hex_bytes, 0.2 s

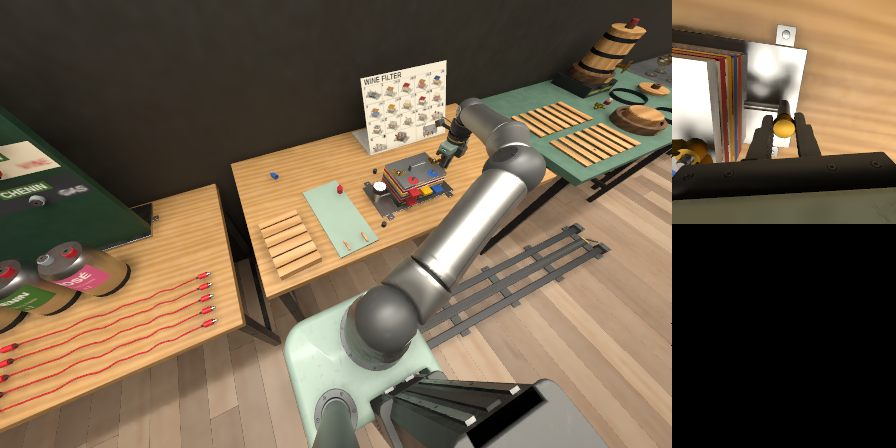R 422 610 680, 1 100 -1, 80 0 60, 23. Base. Camera 677, 0 83 56, 100 0 0

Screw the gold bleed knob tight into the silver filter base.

8097FA8018197FECE2FF5800800800
